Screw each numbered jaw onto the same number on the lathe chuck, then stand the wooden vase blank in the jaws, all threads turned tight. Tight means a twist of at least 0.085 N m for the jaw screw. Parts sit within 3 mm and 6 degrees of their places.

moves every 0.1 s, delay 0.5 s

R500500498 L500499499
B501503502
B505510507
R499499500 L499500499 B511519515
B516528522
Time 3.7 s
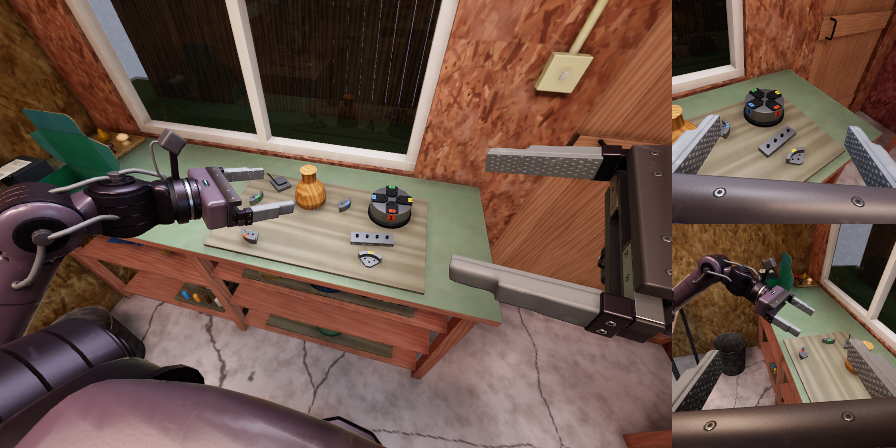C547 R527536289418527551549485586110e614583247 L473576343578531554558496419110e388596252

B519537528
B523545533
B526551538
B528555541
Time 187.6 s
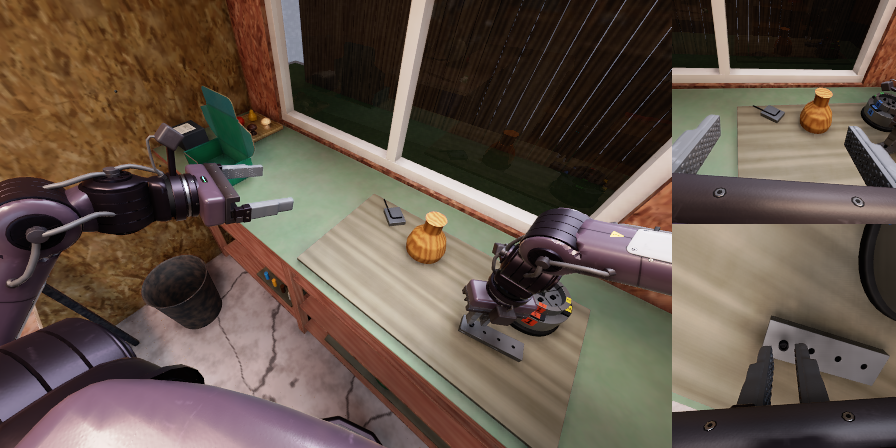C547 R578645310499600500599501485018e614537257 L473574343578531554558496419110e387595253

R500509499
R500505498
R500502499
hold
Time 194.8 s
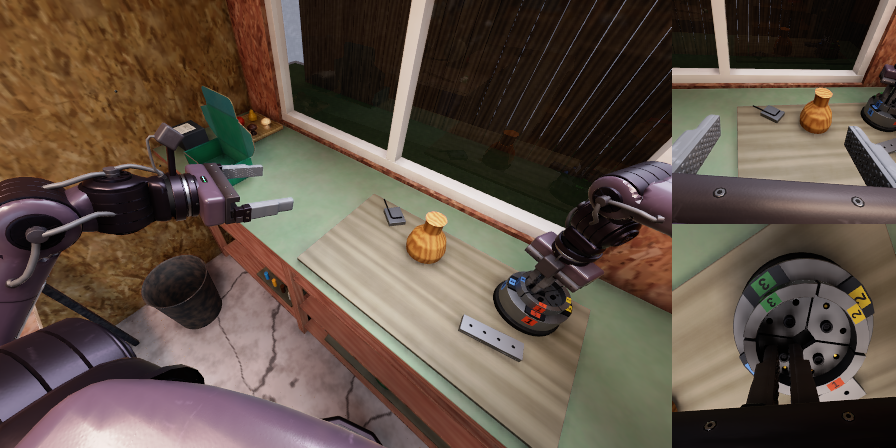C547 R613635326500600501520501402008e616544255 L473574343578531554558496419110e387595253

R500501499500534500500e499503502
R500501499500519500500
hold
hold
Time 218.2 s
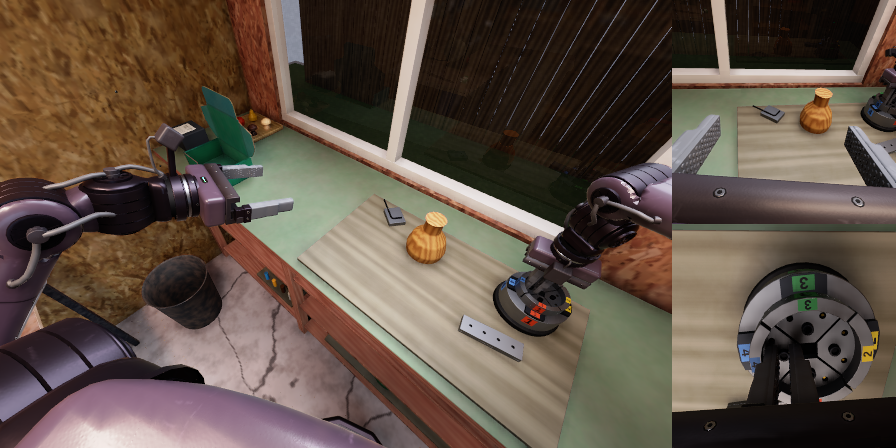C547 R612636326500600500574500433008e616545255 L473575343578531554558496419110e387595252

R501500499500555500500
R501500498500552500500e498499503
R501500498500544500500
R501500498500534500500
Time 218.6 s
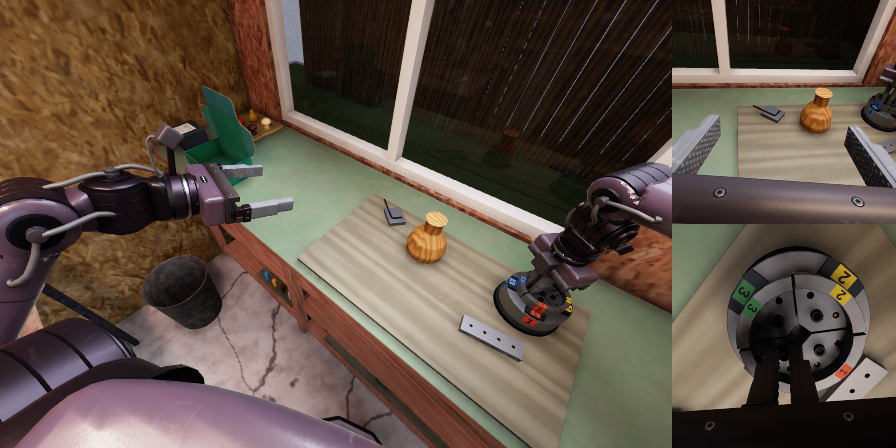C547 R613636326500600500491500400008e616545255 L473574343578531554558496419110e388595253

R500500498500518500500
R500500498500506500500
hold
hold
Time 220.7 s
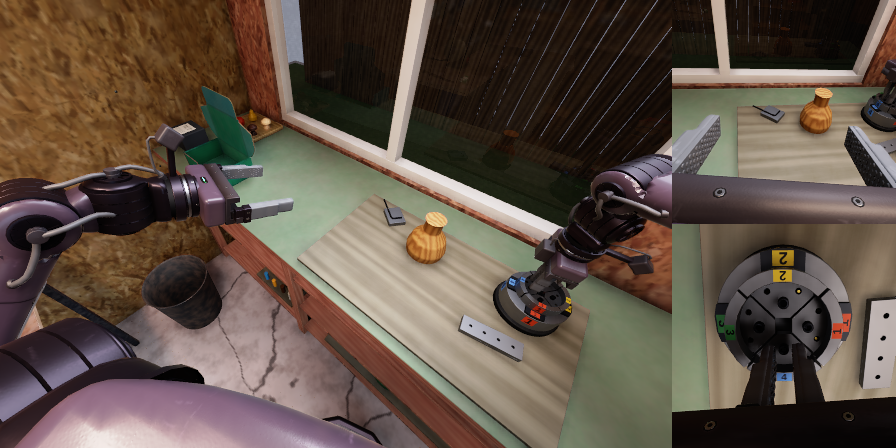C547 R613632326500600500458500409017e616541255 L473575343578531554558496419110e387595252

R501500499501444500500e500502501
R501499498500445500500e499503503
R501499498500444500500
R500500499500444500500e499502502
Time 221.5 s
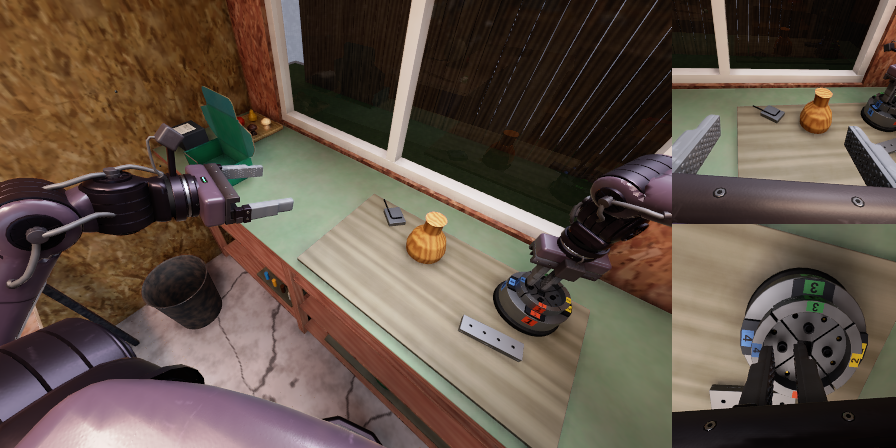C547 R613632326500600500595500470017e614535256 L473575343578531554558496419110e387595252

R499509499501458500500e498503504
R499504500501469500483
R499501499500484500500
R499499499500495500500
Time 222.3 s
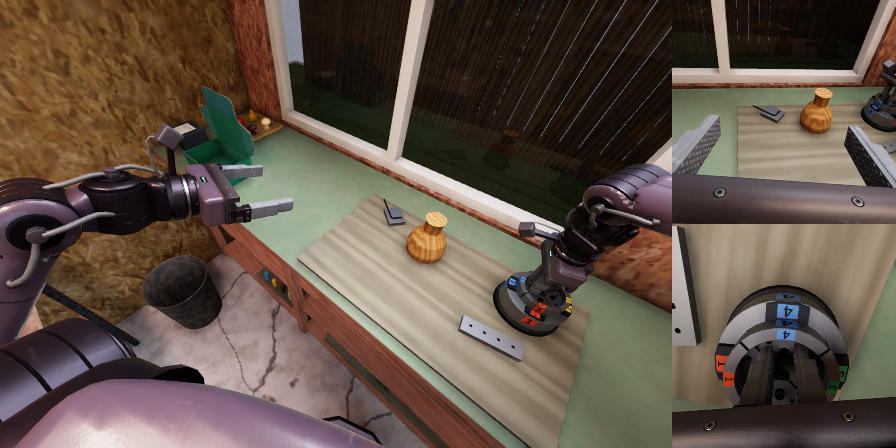C547 R613636326500600500537500593017e613536257 L473574343578531554558496419110e387595252

R500499499500516500500
R500499499500529500500
R500499499500542500500
R500499499500550500500
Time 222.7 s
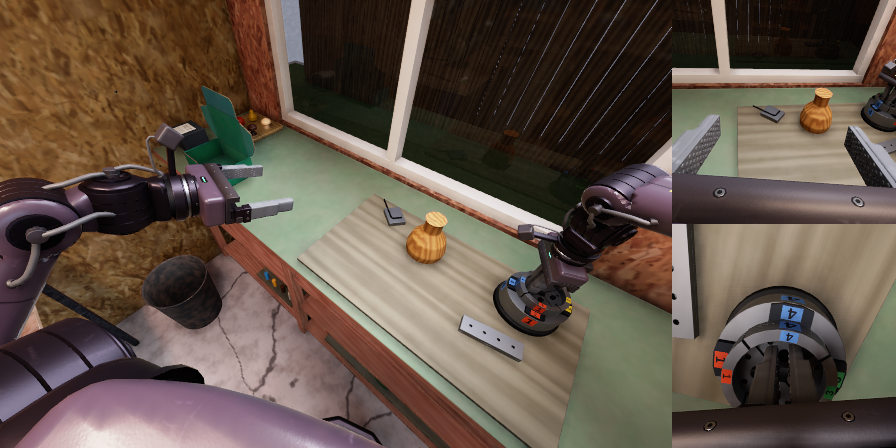C547 R612636326500600500533500594008e613536257 L473574343578531554558496419110e387595252

R500499499500553500500
R500499498500554500500
R500499498500555500500
R500499498500555500500
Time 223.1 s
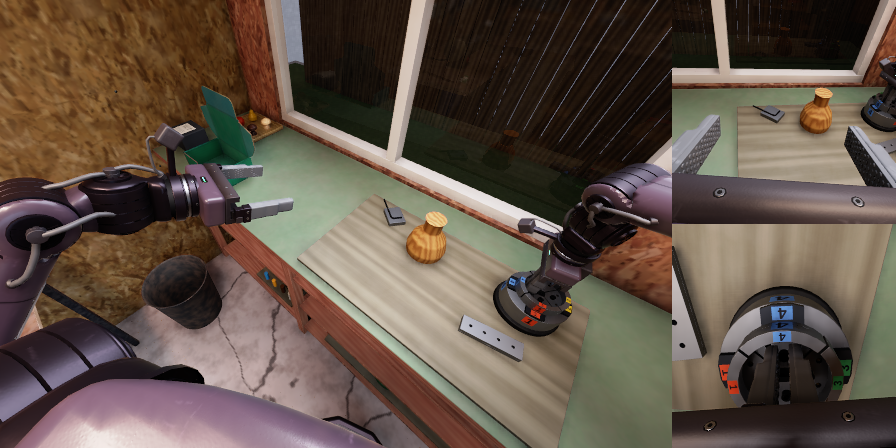C547 R612636326500600500569500573008e614539257 L473574343578531554558496419110e387595252

R500499498500554500500e499502502
R500499499500554500500
R500499499500554500500e498500503
R500499499500555500500e498499503
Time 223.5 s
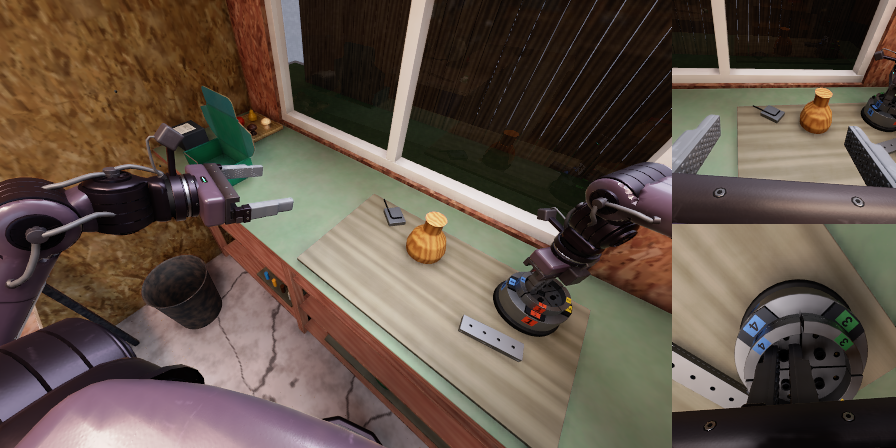C547 R612636326500600500600500510008e615543256 L473574343578531554558496419110e387595252

R500499498500555500500e498499503
R500499498500554500500e498500503
R500499498500554500500e497498504
R500499499499555500500
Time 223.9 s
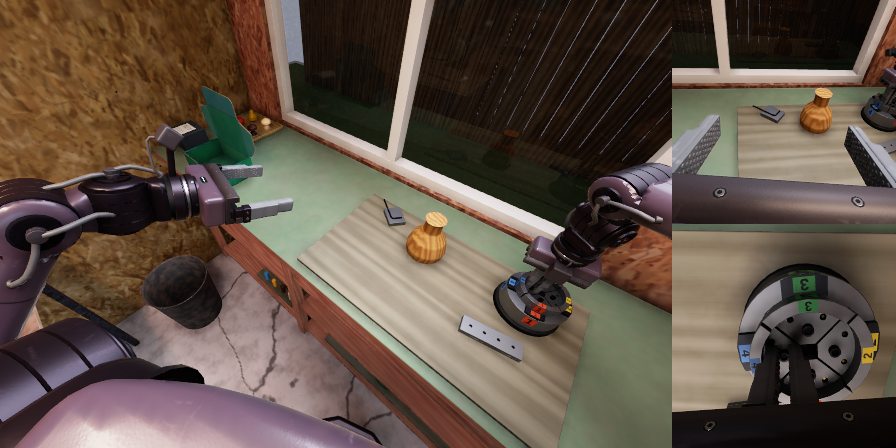C547 R613636326500600500574501433008e616545255 L473575343578531554558496419110e387595252

R500499499499555500500e497502505
R500499499500554500500e498499503
R500499499500546499500
R500499499500534500500e497498504
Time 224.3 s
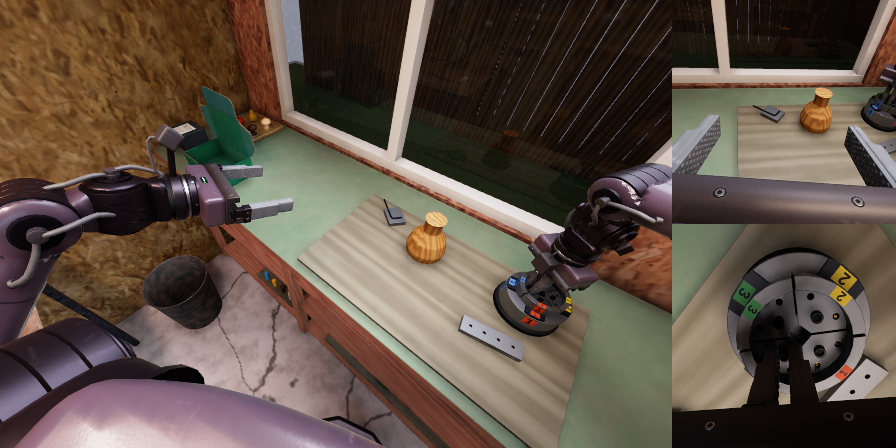C547 R613636326500600501501501400008e616544255 L473575343578531554558496419110e387595252

R500500499500518500500
hold
hold
R500500499501501500510
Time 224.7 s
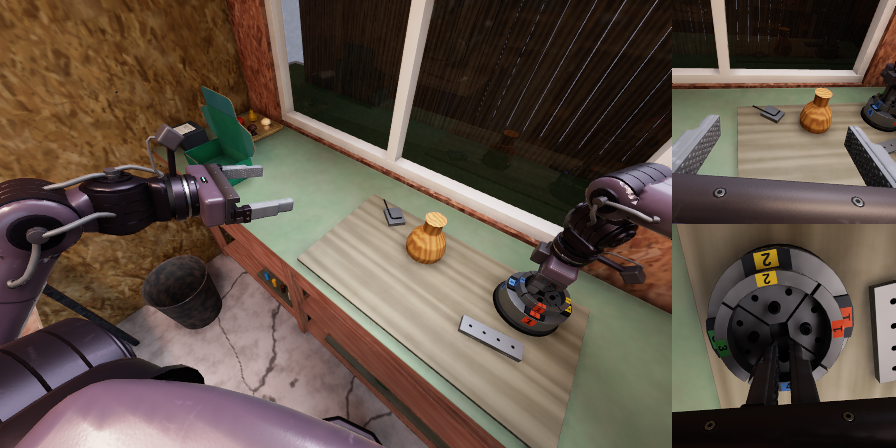C547 R613636326500600500429500429009e616544256 L473575343578531554558496419110e387595252

R500500499501501500505
R500500499500500500500
hold
hold
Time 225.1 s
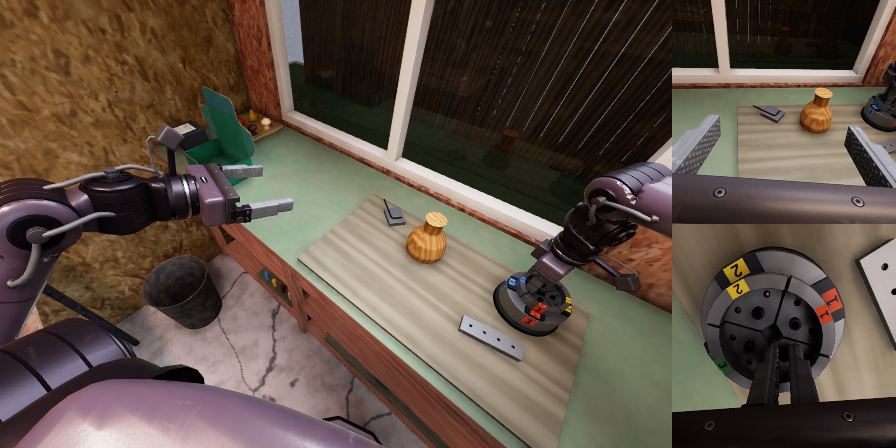C547 R613636326500600499415500447008e616544256 L473575343578531554558496419110e387595252

R500499499
hold
hold
hold
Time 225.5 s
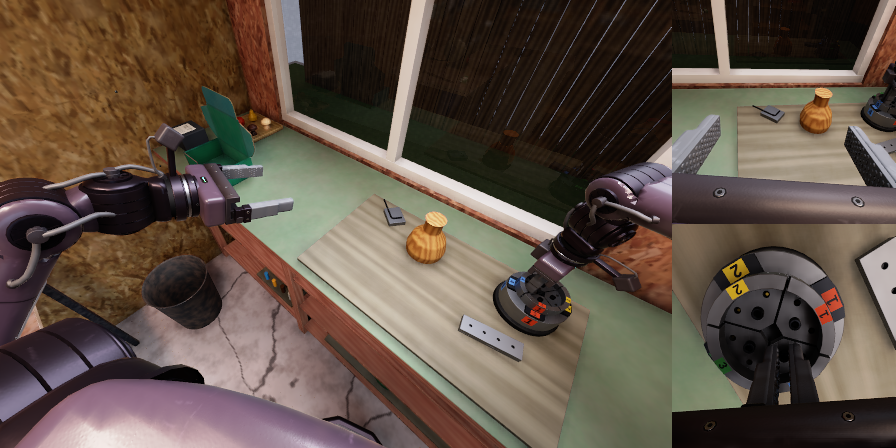C547 R613636326500600500415500448012e616544256 L473575343578531554558496419110e387595253

R500498499
R500493499
R499487499500499500500
R497485500499495499500e495488504
R493486501498490498540e489483511
R489487504496480497540e484483516
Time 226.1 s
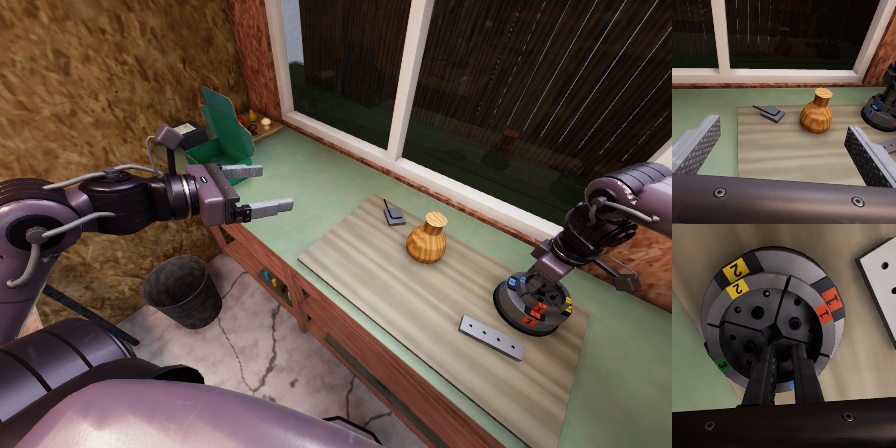C547 R613636326500600500415500448013e616544256 L473574343578531554558496419110e387595252

R486489505495470495540
R485490507494463492540
R484490508494459491540
R482490510496458490540
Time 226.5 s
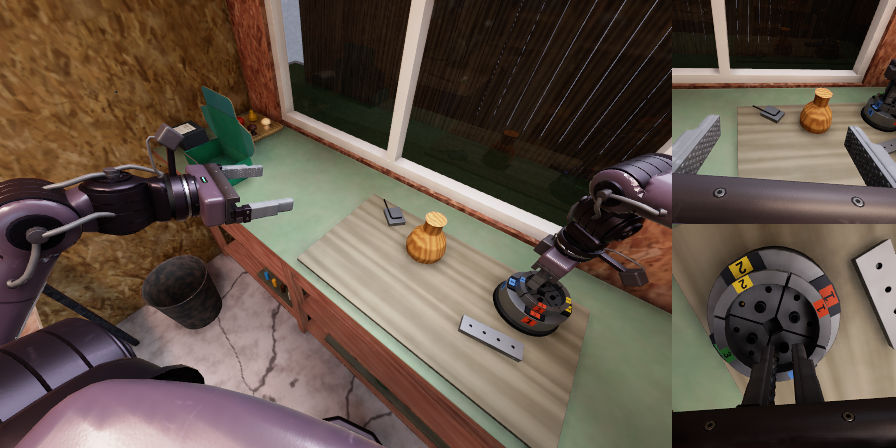C547 R612632326501600499416500445013e615541256 L473575343578531554558496419110e387595252

R482491510498459490500e481484511
R481491511500459490500e484483507
R481491513501458489500e489485502
R481492514503458490500e493485498
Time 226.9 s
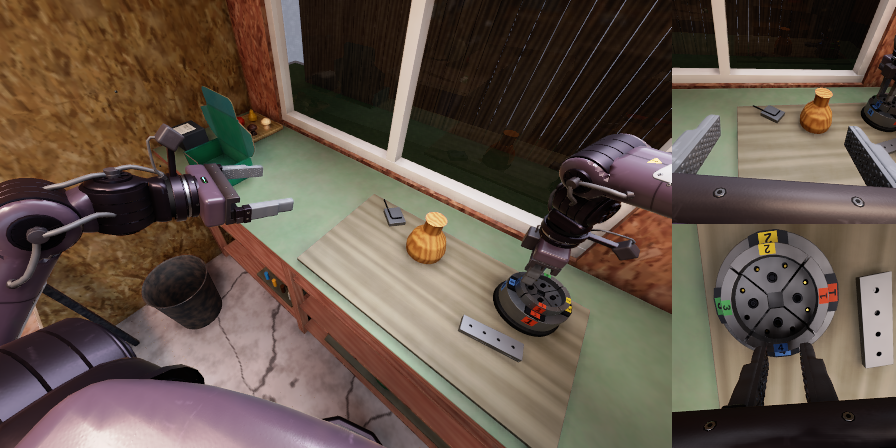C547 R606626330513599494453501411042e605532265 L473575343578531554558496419110e387595252

R480492515505458491500e502492494
R478492515506458491500e515505489
R478493515508459492500e520509486
R477493515509459494500e524512482
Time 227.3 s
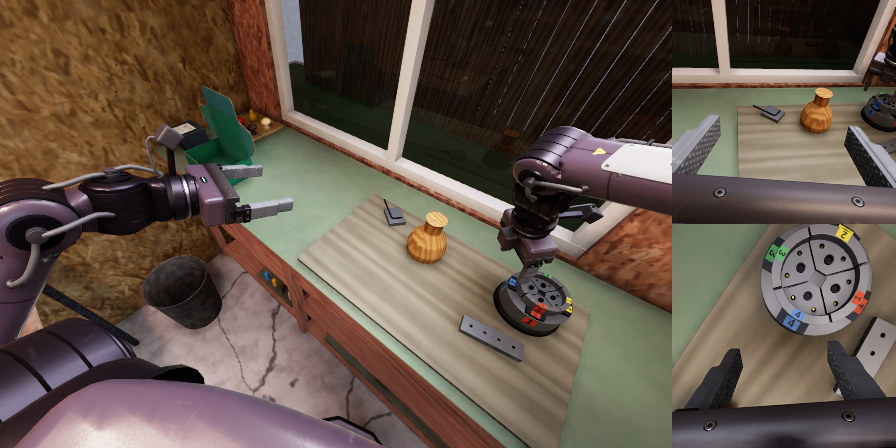C547 R599623334528596503508501400075e600527267 L473575343578531554558496419110e388595252

R476492515510458496500e524509478
R475494514510458497500
R475494513510460498500e521513478
R477496512509465500500e520519481
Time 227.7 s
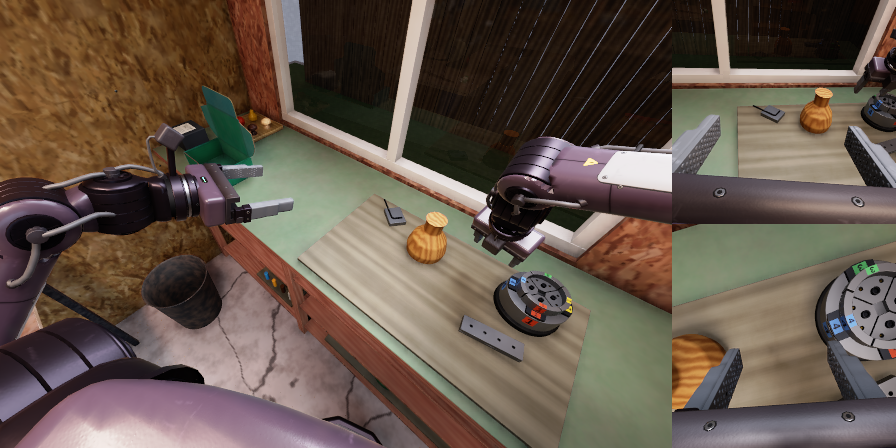C547 R589619341532590529567500425075e602523265 L473574343578531554558496419110e388595252

R481498511508470501500
R485501510506479501500
R488505510503489501500
R492508508501495501500
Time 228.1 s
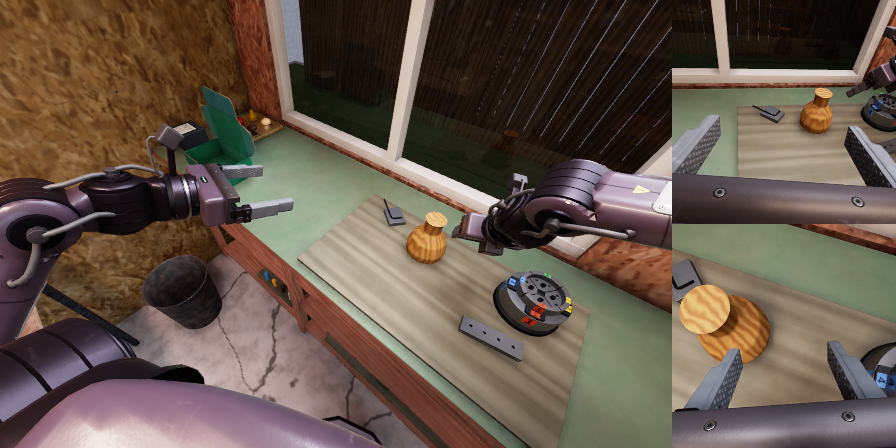C547 R578617349511582556598500480075e611527256 L473575343578531554558496419110e387595252

R496507507
R499504503
hold
R500499498
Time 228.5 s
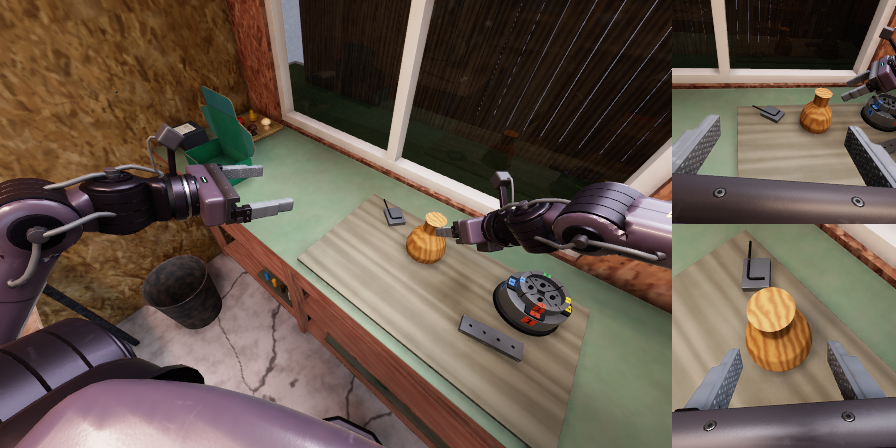C547 R569616354485575564597500523075e616533251 L473575343578531554558496419110e387595253

hold
R500500499
R500502501
R499506505
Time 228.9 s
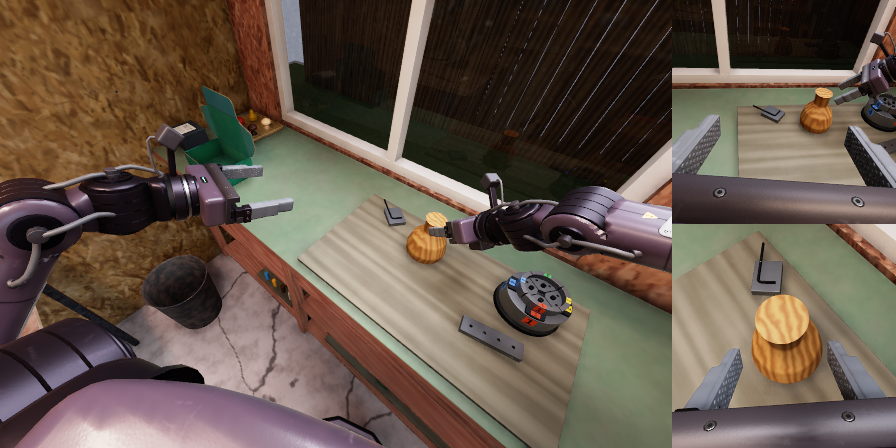C547 R567619357481574564596500528075e615535254 L473575343578531554558496419110e388595252

R497511510
R496515514
R496516515
R496515512
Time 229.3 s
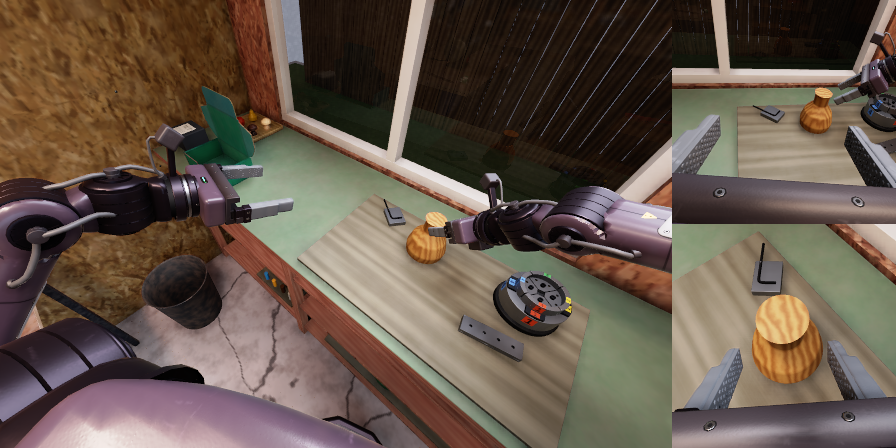C547 R567619357481574564596500528075e615535254 L473575343578531554558496419110e388595252

R498510508
R499505504
R500502501
hold
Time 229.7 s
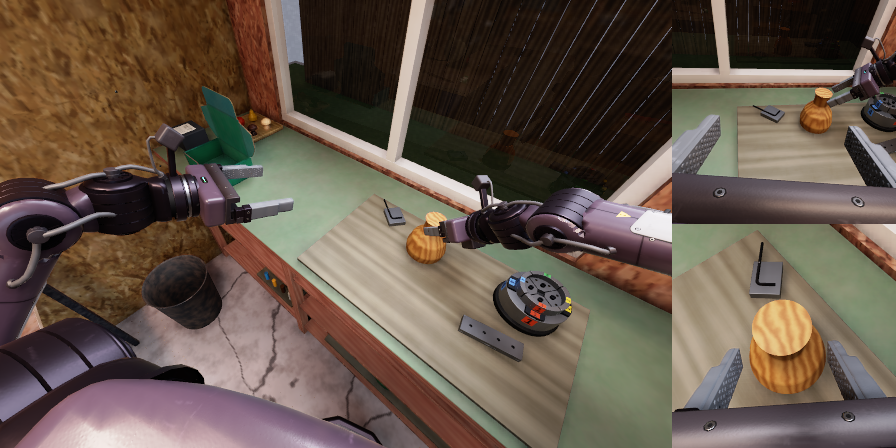C547 R565625363481574564596500528075e612539260 L473575343578531554558496419110e388595252

hold
R500499499500500500460
R500499499500500500460
R501499499500500500460
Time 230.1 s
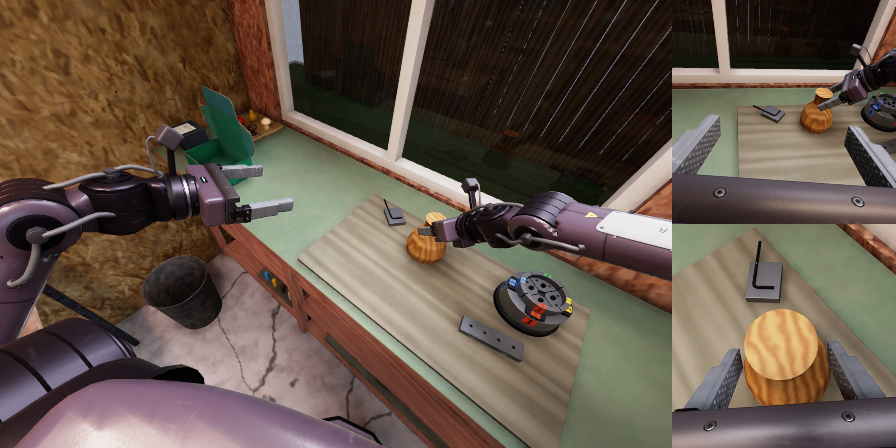C547 R564629366481574564596500528075e610541263 L473575343578531554558496419110e388595252

hold
hold
R500499498501500500460
R500499498501500500460
R500499499500500500490
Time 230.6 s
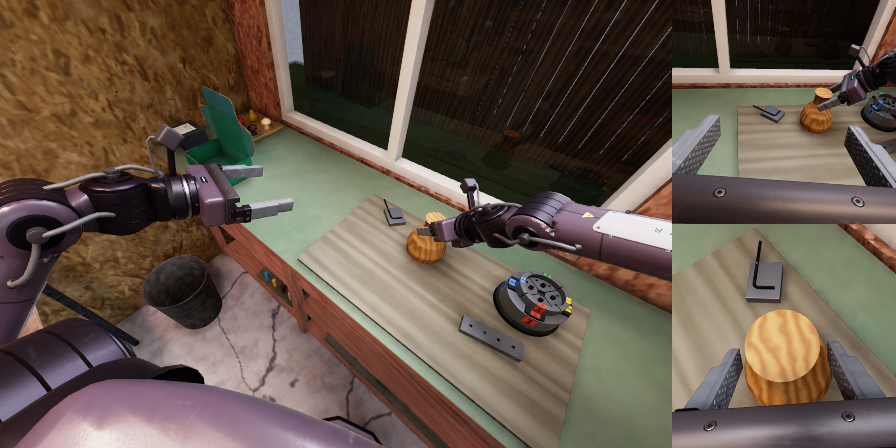C547 R564629367481574564596500528075e610542263 L473575343578531554558496419110e388595252

R500499499500500500490
R500499499500500500490
hold
hold
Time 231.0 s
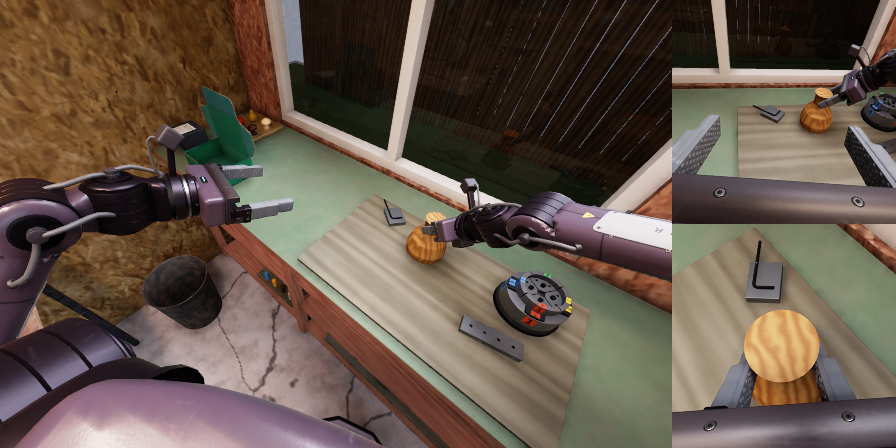C547 R564629367481574564596500528045e610542263 L473575343578531554558496419110e388595252

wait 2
R501493498
R501487498
R503478497501501500500
R508473492501502500500e505486490
R519470484500505500500e510482481
R529471476499508500500e514484474
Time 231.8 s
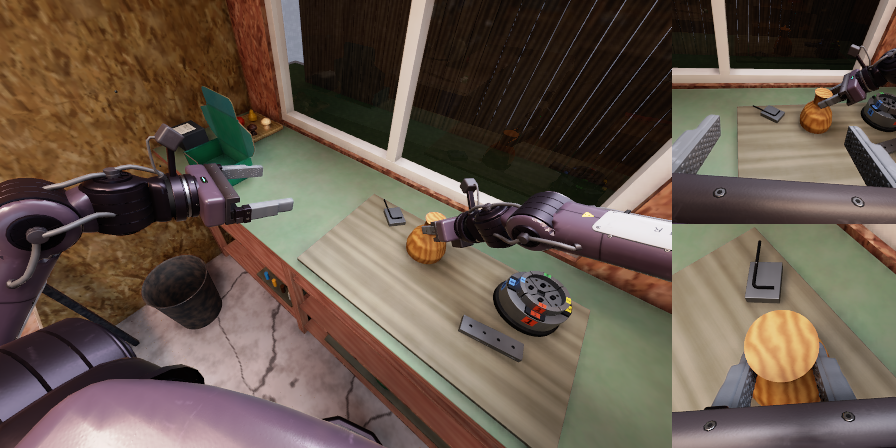C547 R564629367482575564596500528045e610542263 L473575343578531554558496419110e388595252

R536473471499509500500e517487467
R540475468498510500500e517489464
R542476466498511500500e517494461
R542478466498511500500e517504460
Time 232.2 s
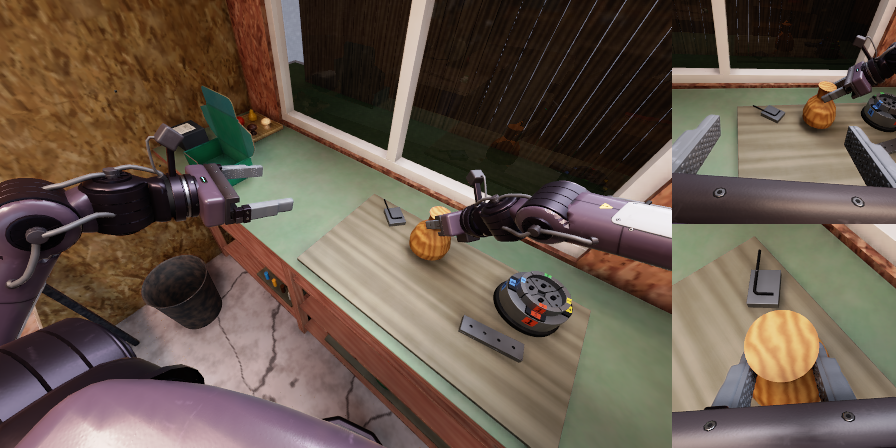C547 R566622365483574564597500526045e611537260 L473575343578531554558496419110e388595252

R542481465498510500500
R543482465499510500500
R542484465499511500500
R541487466498511500500
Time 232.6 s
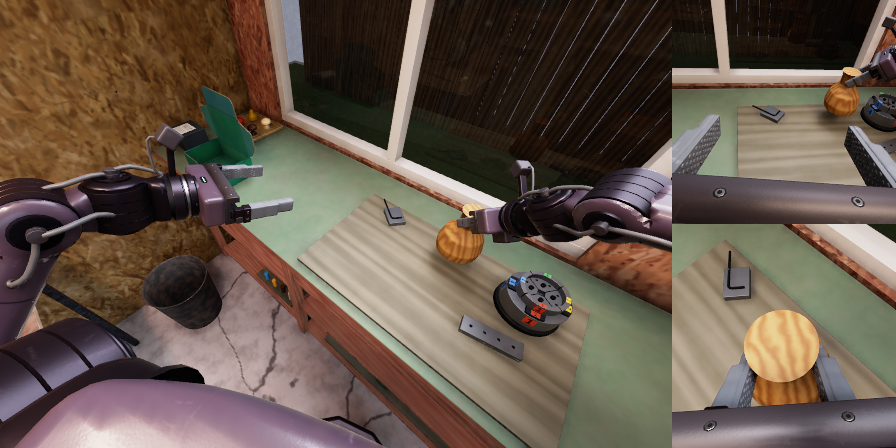C547 R580610354491576564599500513045e618531246 L473575343578531554558496419110e387595252

R536492470498509500500
R529498476499507500500
R519506484
R510512491500502500500
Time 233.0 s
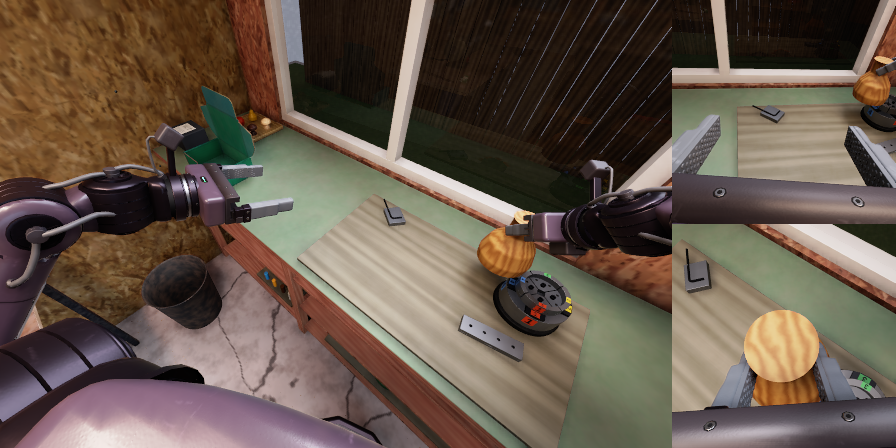C547 R599602339501578562600500497045e625532227 L473574343578531554558496419110e387595252

R504512495
R500509498
hold
R499500498
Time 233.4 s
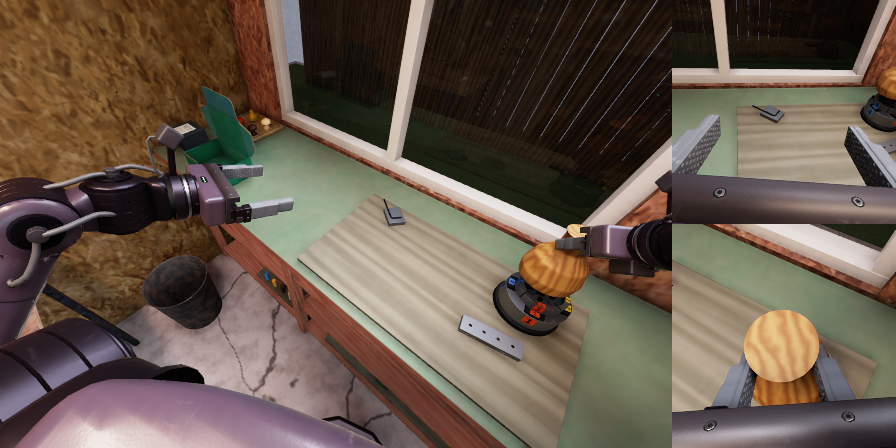C547 R615599326510580560599501483045e627538212 L473574343578531554558496419110e387595253

hold
hold
hold
R499500499
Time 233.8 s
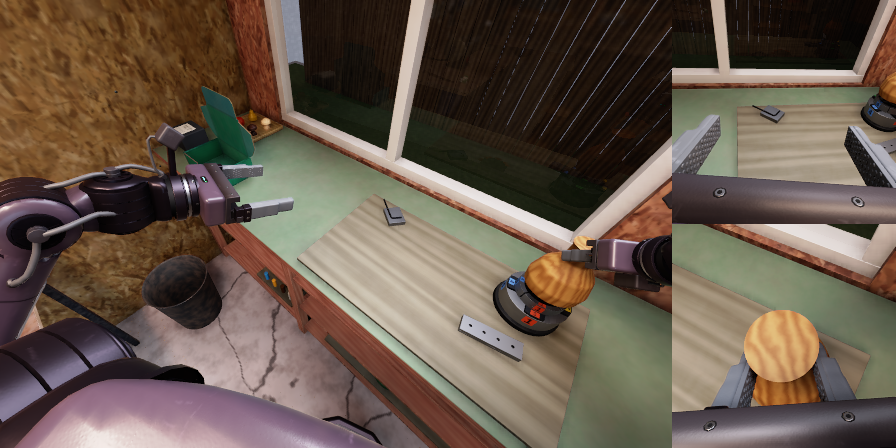C547 R617605324511580559598501482045e628540211 L473574343578531554558496419110e387595253

R499502499
R499503500
R499503500
R500502501
R500500502501500499500
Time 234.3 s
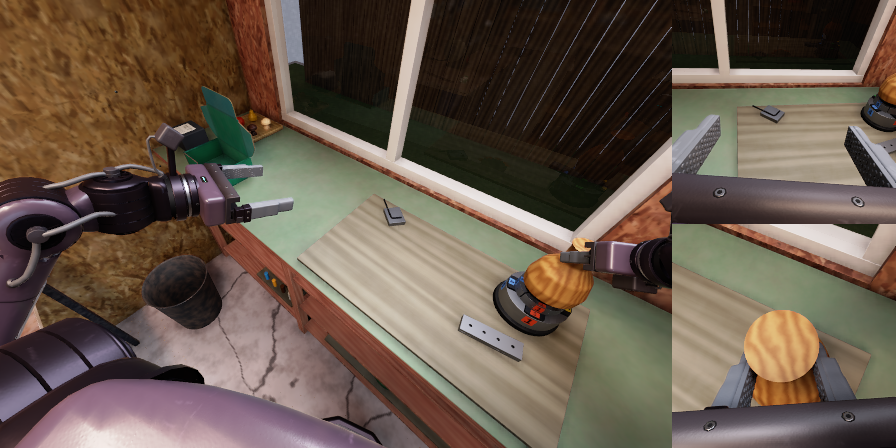C547 R617605324510580559598501482045e628540211 L473574343578531554558496419110e387595253

R499499500503500499500
R499500497504500499500
R499500496505500499500
R499501496504500499500
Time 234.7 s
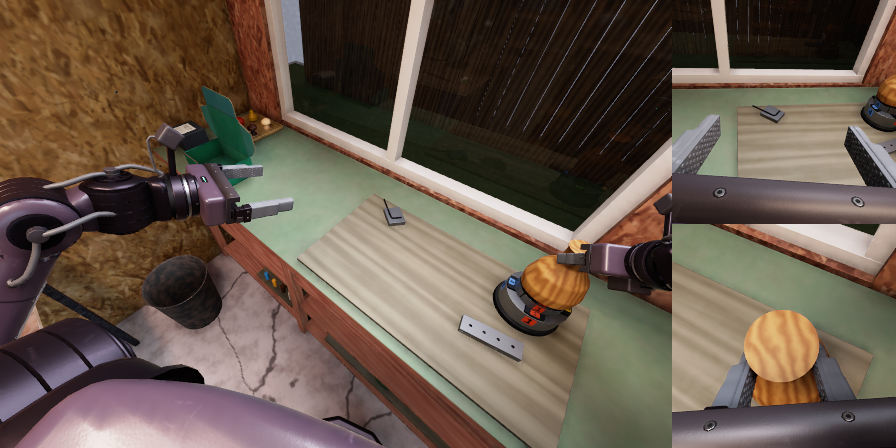C547 R617607325510580559598501482045e628540211 L473574343578531554558496419110e387595253

R499501496503500500500
R499502496503500500500
R499501496
hold
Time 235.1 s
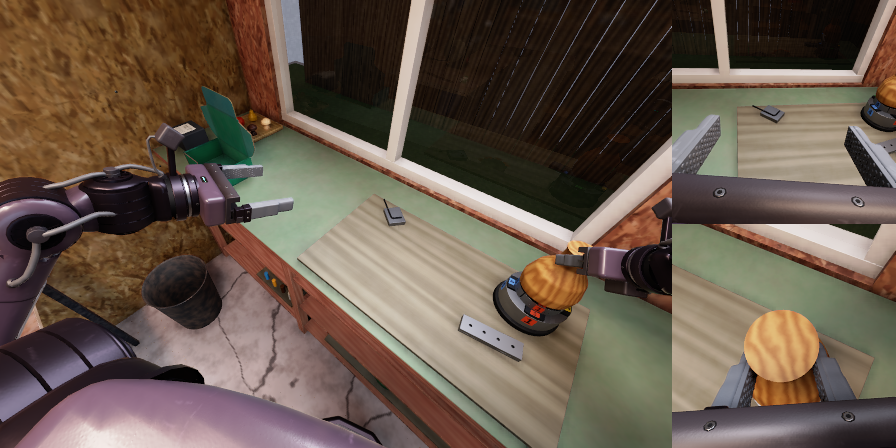C547 R617608325511577562598500482045e628542210 L473574343578531554558496419110e387595253

hold
R499499499500500500530
R499500499
hold
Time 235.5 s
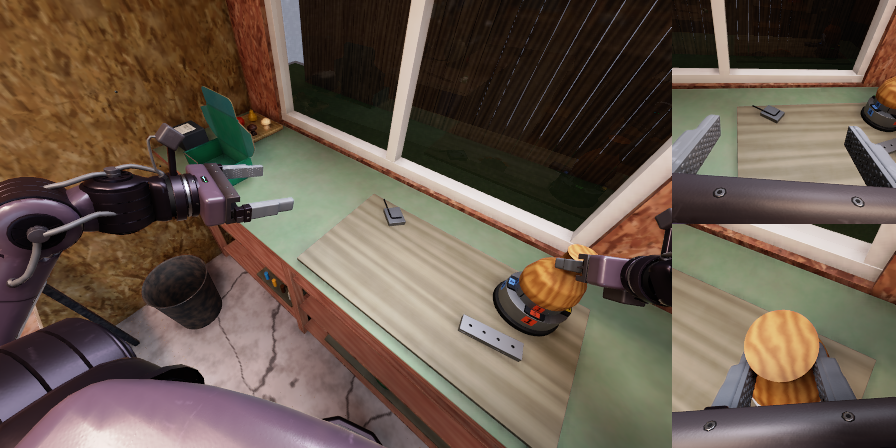C547 R617609323512574566598500482045e628544206 L473574343578531554558496419110e387595253

hold
R500500499
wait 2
R499498498
R499496496
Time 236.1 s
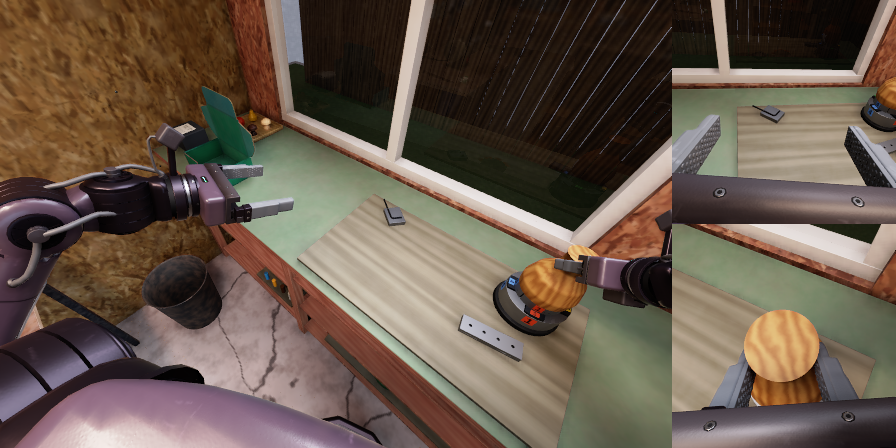C547 R617609323512574566598500482055e628545206 L473574343578531554558496419110e387595253

R498491493
R498487488
R497482484
R496476480
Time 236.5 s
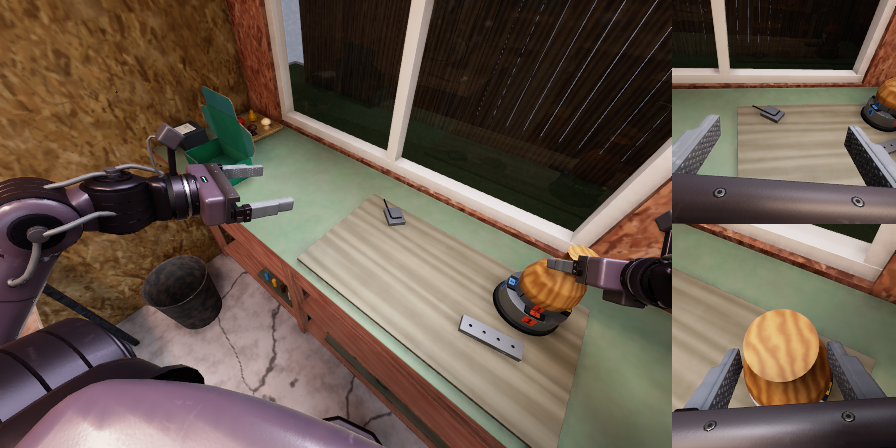C547 R617609323512574566598500482075e628545205 L473574343578531554558496419110e387595253

R496472479
R496469479
R496470480
R496473482
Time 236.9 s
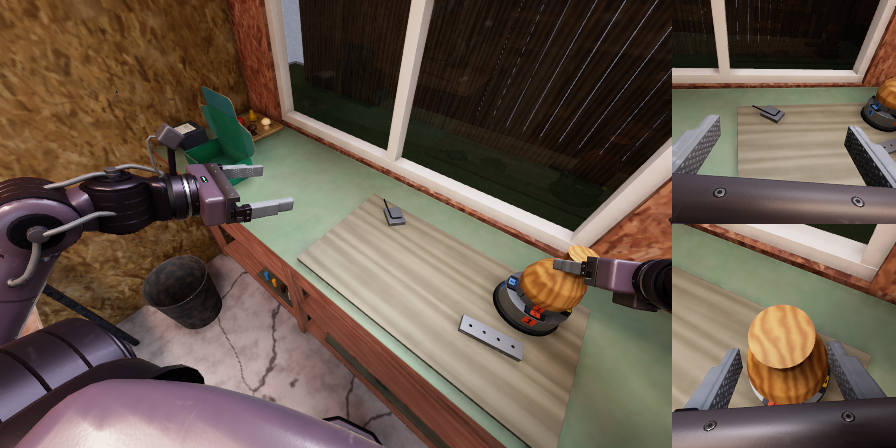C547 R616605319512574566598500482075e627546202 L473574343578531554558496419110e387595253

R497479486
R498486490
R499492495
R499497498
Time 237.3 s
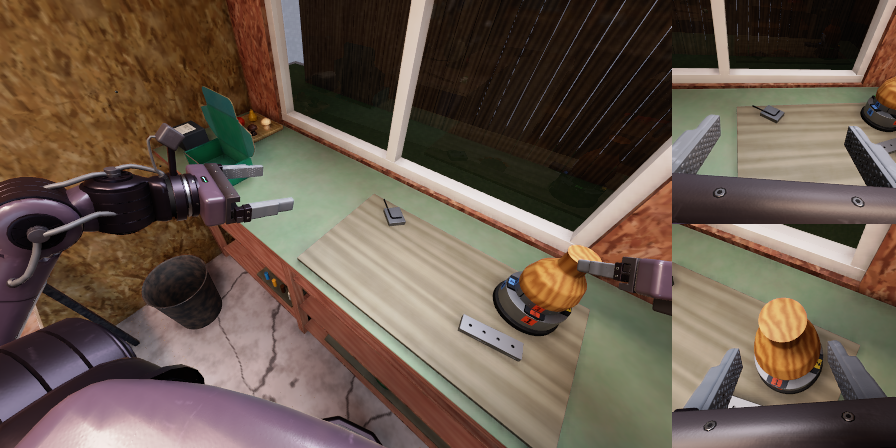C547 R615591310512574566598500482075e626550193 L473574343578531554558496419110e387595253

R499499499
hold
hold
hold
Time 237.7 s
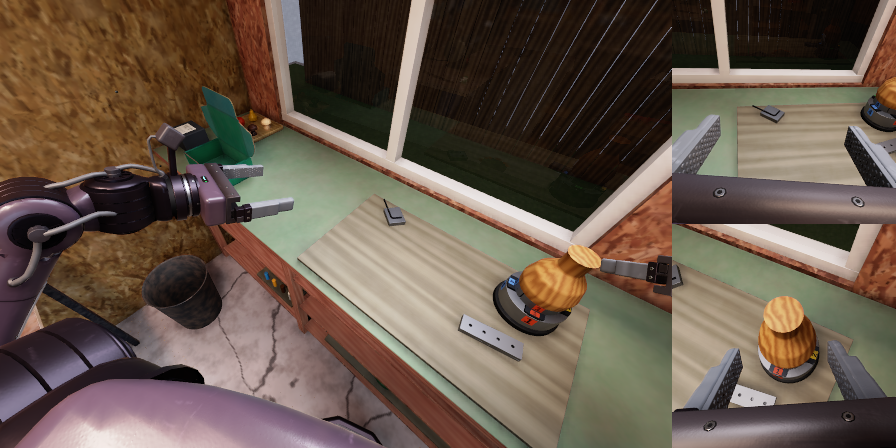C547 R614584306512574566598500482075e625551191 L473574343578531554558496419110e387595253

hold
hold
hold
hold
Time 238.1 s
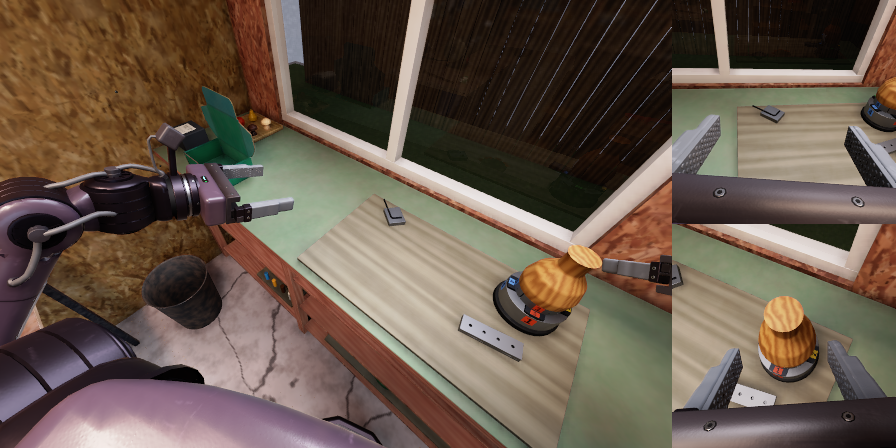C547 R614584305512574566598500482075e625551191 L473574343578531554558496419110e387595253

hold
hold
hold
hold
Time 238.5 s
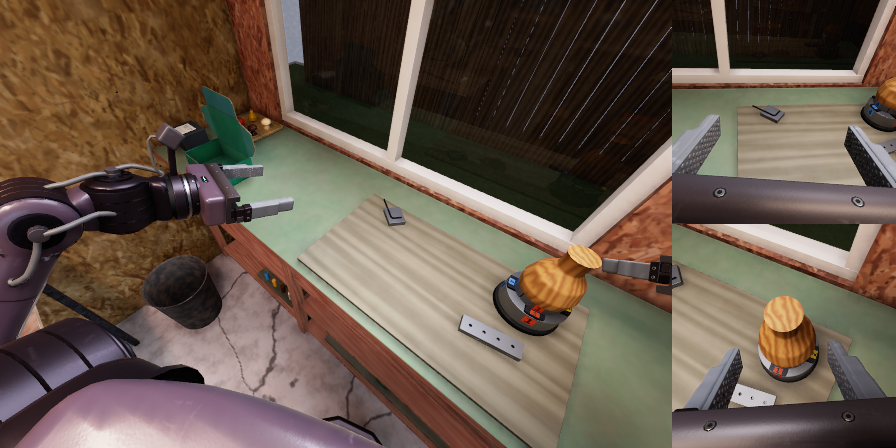C547 R614584305512574566598500482075e625551191 L473574343578531554558496419110e387595253

done
